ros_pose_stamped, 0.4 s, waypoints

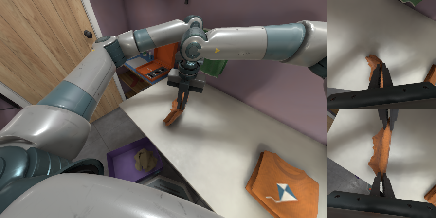R 471 50 190, 0 1 -100, -4 -100 -1, 8. L 640 46 189, -11 -13 -99, -4 -99 14, 8. Base. Head 18 50. Camera 130 24 569, 61 20 -77, 31 -95 0
right_pose: {position: {x: 0.4708, y: 0.0497, z: 0.1901}, orientation: {x: -1.000, y: 0.019, z: 0.002, w: 0.005}}
right_gripper: {position: 0.0082}
left_pose: {position: {x: 0.6399, y: 0.0458, z: 0.1888}, orientation: {x: 0.996, y: -0.022, z: -0.052, w: 0.067}}
left_gripper: {position: 0.0078}
base: {forward: 0.0000, left: 0.0000, turn_left: 0.000}
head: {pan: 0.312, tilt: 0.874}

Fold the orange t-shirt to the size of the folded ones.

right_pose: {position: {x: 0.4705, y: 0.0474, z: 0.2296}, orientation: {x: -1.000, y: 0.020, z: 0.001, w: 0.001}}
right_gripper: {position: 0.0063}
left_pose: {position: {x: 0.6399, y: 0.0432, z: 0.2287}, orientation: {x: 0.994, y: -0.023, z: -0.056, w: 0.093}}
left_gripper: {position: 0.0055}
base: {forward: -0.0002, left: 0.0001, turn_left: 0.000}
